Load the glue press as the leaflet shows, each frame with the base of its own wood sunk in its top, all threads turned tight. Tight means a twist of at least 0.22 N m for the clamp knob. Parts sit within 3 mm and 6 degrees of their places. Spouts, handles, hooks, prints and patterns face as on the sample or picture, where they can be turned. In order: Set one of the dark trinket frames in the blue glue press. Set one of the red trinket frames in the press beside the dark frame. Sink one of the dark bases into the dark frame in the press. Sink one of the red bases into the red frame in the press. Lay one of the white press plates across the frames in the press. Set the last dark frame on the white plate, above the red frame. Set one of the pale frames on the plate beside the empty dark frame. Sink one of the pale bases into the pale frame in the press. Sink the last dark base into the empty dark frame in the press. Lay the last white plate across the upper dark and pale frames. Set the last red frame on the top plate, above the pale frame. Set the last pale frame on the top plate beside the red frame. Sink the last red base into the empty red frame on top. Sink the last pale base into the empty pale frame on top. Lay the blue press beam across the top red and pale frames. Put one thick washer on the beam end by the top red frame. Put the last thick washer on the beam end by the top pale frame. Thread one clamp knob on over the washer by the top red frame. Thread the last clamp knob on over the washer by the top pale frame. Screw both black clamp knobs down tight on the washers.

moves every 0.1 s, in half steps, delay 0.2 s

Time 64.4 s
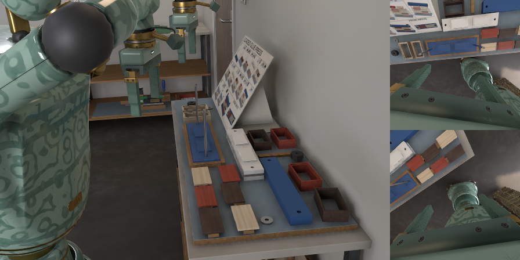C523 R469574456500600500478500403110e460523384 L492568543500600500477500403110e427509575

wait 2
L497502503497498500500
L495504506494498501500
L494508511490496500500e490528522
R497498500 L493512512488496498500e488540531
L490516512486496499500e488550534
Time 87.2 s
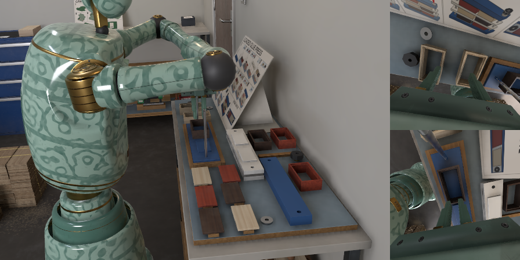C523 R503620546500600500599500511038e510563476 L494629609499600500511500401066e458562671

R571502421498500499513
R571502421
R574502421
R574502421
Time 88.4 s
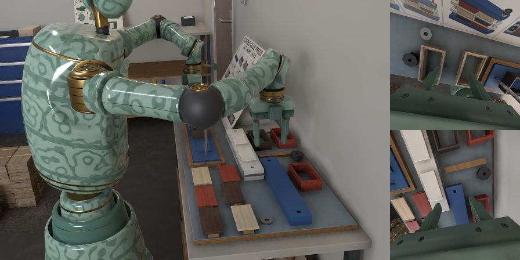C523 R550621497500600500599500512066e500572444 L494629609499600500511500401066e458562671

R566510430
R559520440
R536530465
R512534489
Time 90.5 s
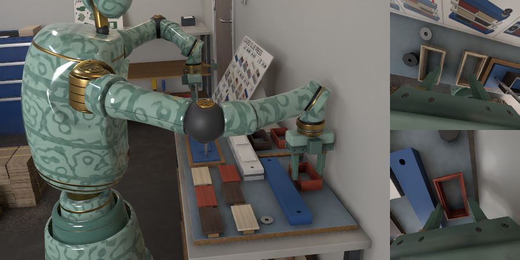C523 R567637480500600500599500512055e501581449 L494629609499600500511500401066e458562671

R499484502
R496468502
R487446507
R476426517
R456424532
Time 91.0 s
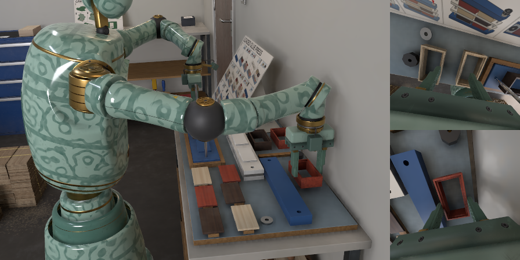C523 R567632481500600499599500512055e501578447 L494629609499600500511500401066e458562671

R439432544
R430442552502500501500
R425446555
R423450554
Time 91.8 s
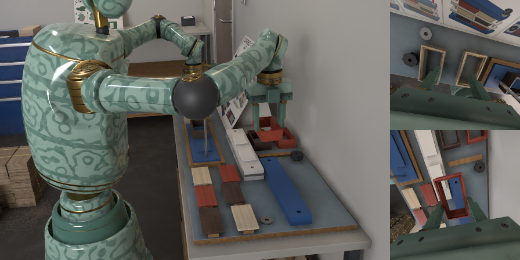C523 R538604501501600500599499512055e497561441 L494629609499600500511500401066e458562671

R424446557
R424446557
R421448557
R421456557500502503500
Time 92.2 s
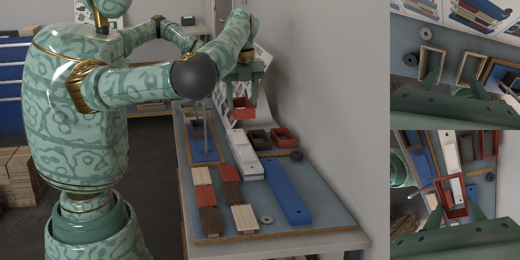C523 R523594512501600499599499512055e497550445 L494629609499600500511500401066e458562671

R420470558
R429508553
R439548544
R462580528
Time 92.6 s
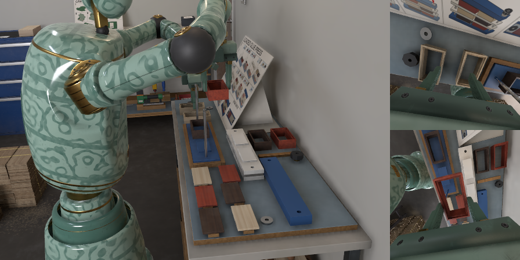C523 R505588525501600499599499511055e498541453 L494629609499600500511500401066e458562671

R484598513
R495604503
R498602499e518580497
R498590499
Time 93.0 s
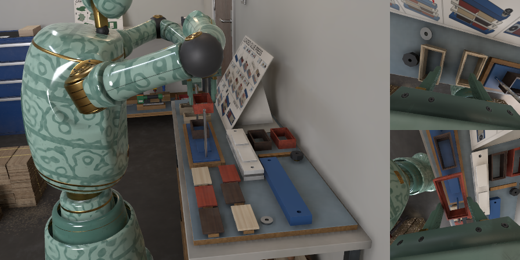C523 R500605529500600499599500511055e503553456 L494629609499600500511500401066e458562671

R498578499
R498556499
R498532499
R498514499
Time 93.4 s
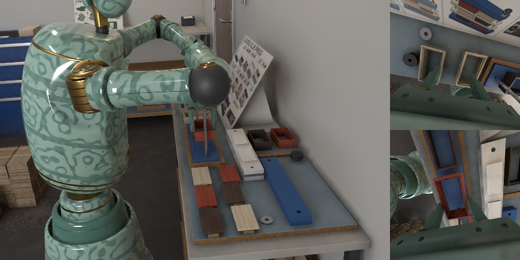C523 R500625528500600500599500511055e505566456 L494629609499600500511500401066e458562671

R500506500
hold
hold
hold
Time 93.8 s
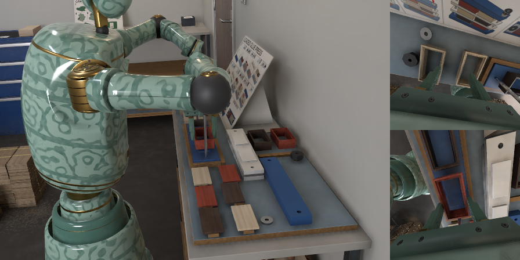C523 R500628528500600500599500511055e505568456 L494629609499600500511500401066e458562671

R497506503500502500500
R497514503
R499516502
R500512500
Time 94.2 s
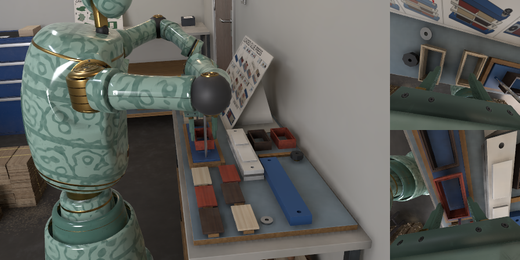C523 R500630529500600500599500510055e505569456 L494629609499600500511500401066e458562671

R500508500
hold
R497500500
hold
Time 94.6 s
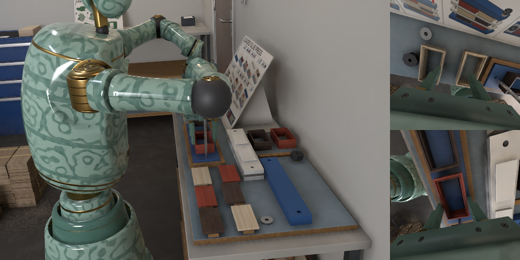C523 R500631529500600500599500510055e505571456 L494629609499600500511500401066e458562671

hold
hold
R500500500500500500511
hold
hold
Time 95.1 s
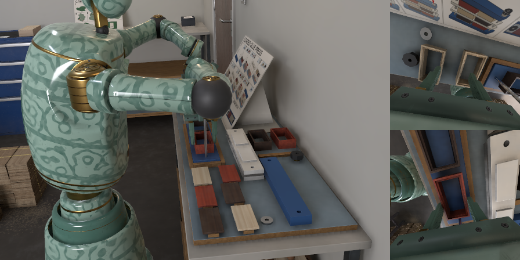C523 R499631529500600500599500510056e505571456 L494629609499600500511500401066e458562671

hold
R498490499
R498478499
R498456499
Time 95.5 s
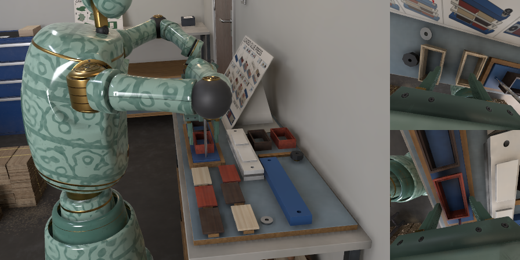C523 R500631529500600500599500510066e505570456 L494629609499600500511500401066e458562671

R500428497
R504412483
R509416461
R516440436500500500494
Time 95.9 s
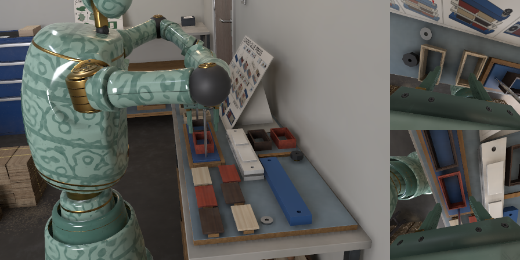C523 R500614526500600500599500510066e504559454 L494629609499600500511500401066e458562671

R523476414e456504421
R525508402e449530413
R526528400e446542418
R526536400
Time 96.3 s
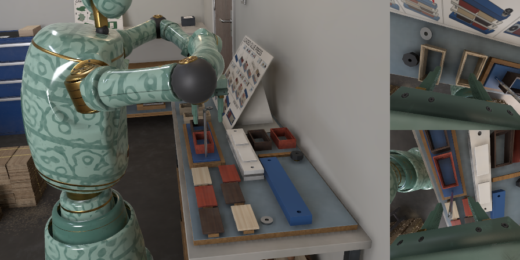C523 R505610510500600501599500510060e494559438 L494629609499600500511500401066e458562671

R526538400
R526538400
R526540400
R524542404
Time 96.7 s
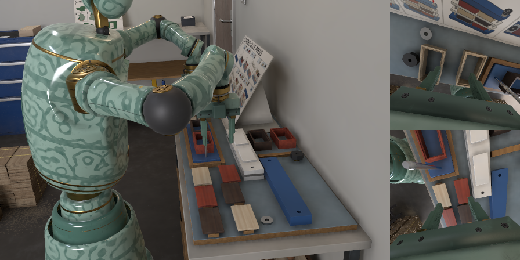C523 R511618489500600501599500510060e480567422 L494629609499600499511500401066e458562671

R522542409
R518542430
R510544459
R504538483
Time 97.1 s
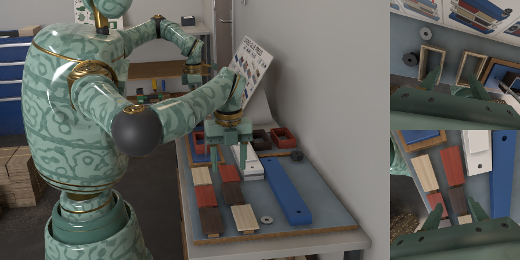C523 R517628469500600501599500510060e468572415 L494629609499600500511500401066e458562671

R501524496498500499500
R500510500
R499506502
hold
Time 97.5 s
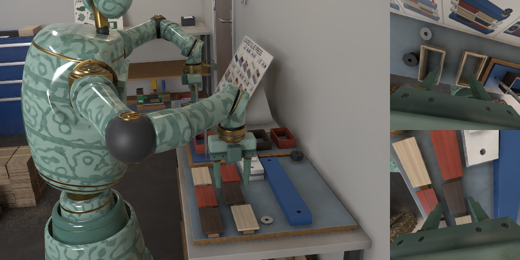C523 R517633468500600500599500511060e467574414 L494629609499600500511500401066e458562671

hold
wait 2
R500508500
R498516499
R498520499
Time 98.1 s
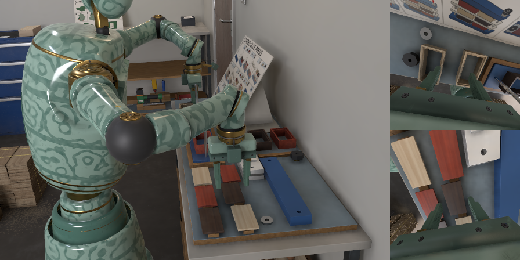C523 R517634468500600500599500511060e468574414 L494629609499600500511500401066e458562671

R500520500
R499514502
R498506499
R498502499
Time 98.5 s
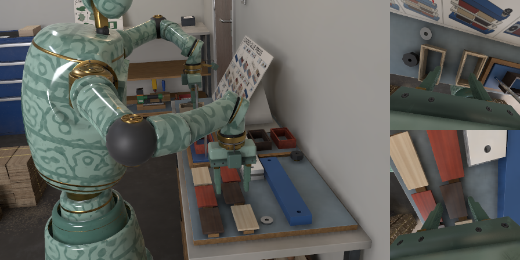C523 R517638468500600500599500511060e468576414 L494629609499600500511500401066e458562671

hold
hold
R500498500500500500480
hold
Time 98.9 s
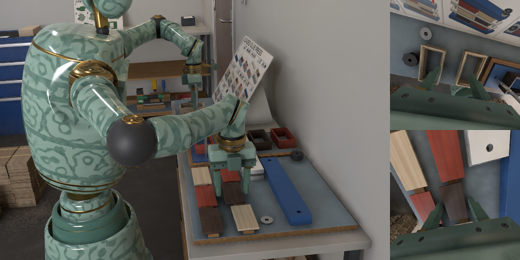C523 R517639468500600500599500511060e468576414 L494629609499600500511500401066e458562671

hold
hold
hold
hold
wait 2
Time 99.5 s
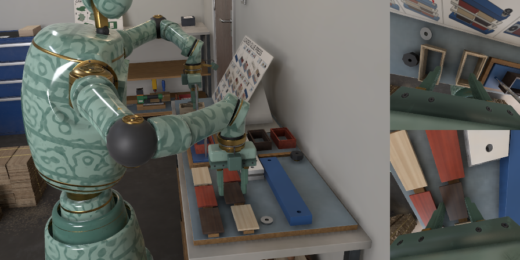C523 R517639468500600500599500511047e468576414 L494629609499600500511500401066e458562671

R497496500500500500493
R497484500
R500468500
R500440500
R499414502
R497400503
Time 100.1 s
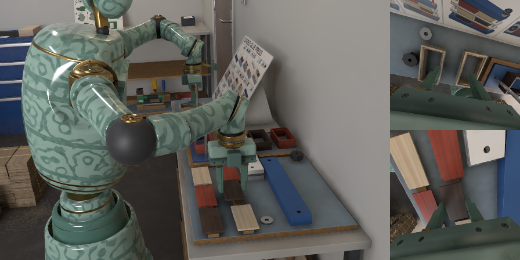C523 R517631468500600500599500511047e467574414 L494629609499600500511500401066e458562671

R498394506
R495392519
R491400537e529454518
R487416564e541450528
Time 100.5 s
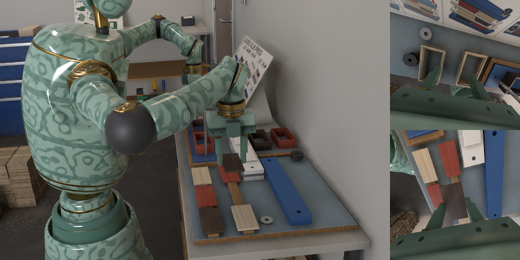C523 R517611469501600500599499510047e469567415 L494629609499600500511500401066e458562671

R482438586502500501500e551450541
R478464598e555460547
R477482602
R476492606
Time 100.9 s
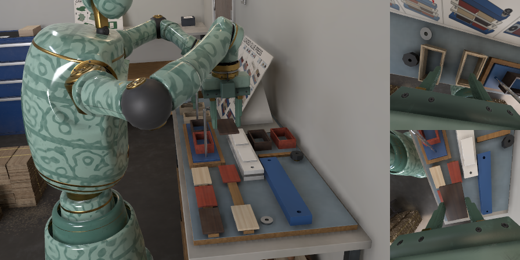C523 R514595484501600499599500510047e480556424 L494629609499600500511500401066e458562671

R476494609
R476496609
R478496608
R478496608
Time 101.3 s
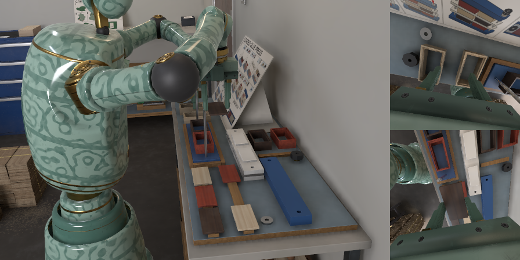C523 R508593507500600499599500510047e493549440 L494629609499600500511500401066e458562671

R478496608
R476496609
R475500608
R477512605e524502601
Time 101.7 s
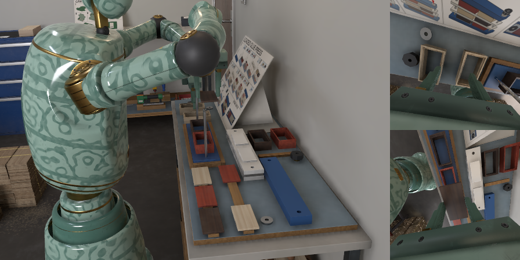C523 R503593530500600499599500510047e502543461 L494629609499600500511500401066e458562671

R478528601
R484554584
R487578564
R491596539
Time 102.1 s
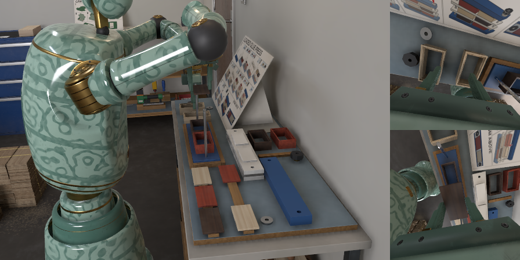C523 R498597553500600499599500510047e506545482 L494629609499600500511500401066e458562671

R498596519
R499578504
R500554500500500500500
R500532500
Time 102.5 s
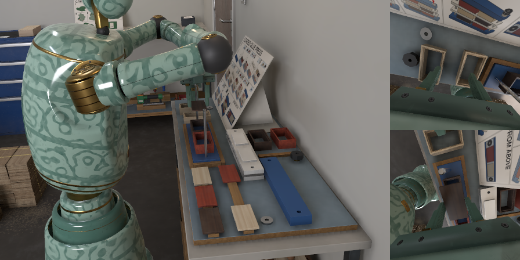C523 R496617560500600500599500510047e509558488 L494629609499600500511500401066e458562671

R498518499e502522501
R498510499
R500504500
R500502500
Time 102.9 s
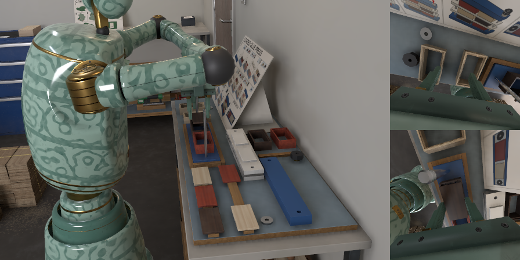C523 R496623560500600500599500510047e510563489 L494629609499600500511500401066e458562671

hold
R498500499
hold
hold
hold
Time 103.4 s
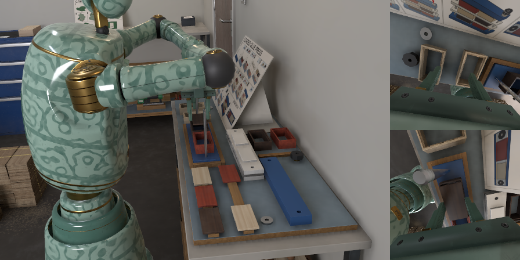C523 R496624560500600500599500510047e510563489 L494629609499600500511500401066e458562671

R498506499
R498514499
R498516499500498500500
R498514499
R498510499
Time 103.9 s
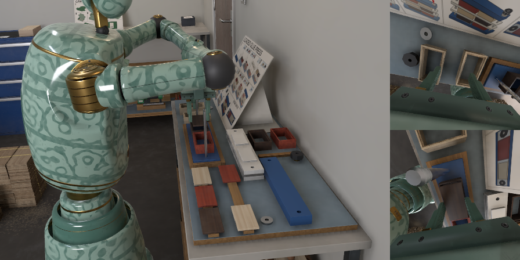C523 R496626560500600500599500511047e510565488 L494629609499600500511500401066e458562671

R498506499
hold
R500500500
R500500500
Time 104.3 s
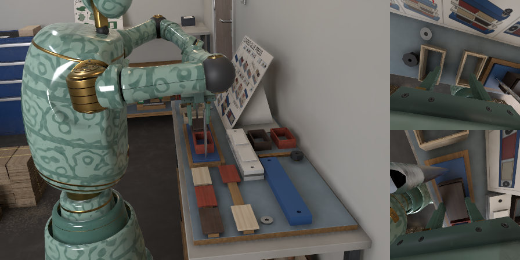C523 R496628560500600500599500511047e510566488 L494629609499600500511500401066e458562671

R500500500500500500510
R497500500500500500504
hold
hold
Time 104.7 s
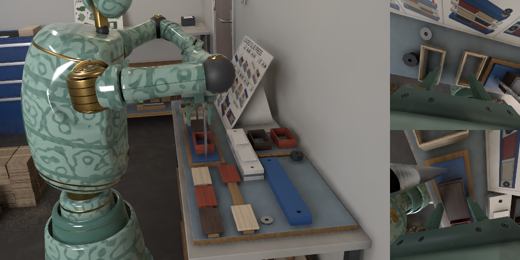C523 R496629560500600500599500511051e510566488 L494629609499600500511500401066e458562671

R500498500
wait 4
R498486499
R498466499
R498438499
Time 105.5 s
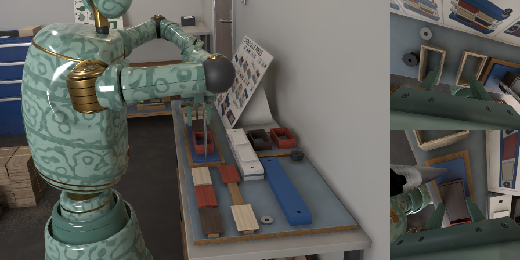C523 R496626560500600500599500511051e510565488 L494629609499600500511500401066e458562671

R498416496501500498509
R498402486
R498400470
R500414443
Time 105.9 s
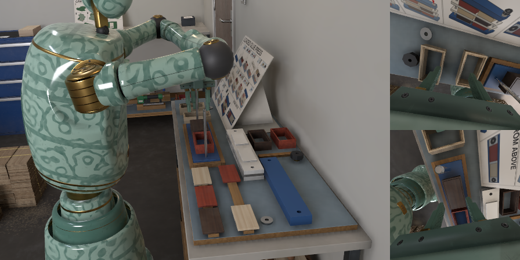C523 R496608557501600501599499511060e508553486 L494629609499600500511500401066e458562671

R501434419e481462421
R502460404e482488404
R503482394
R502494389
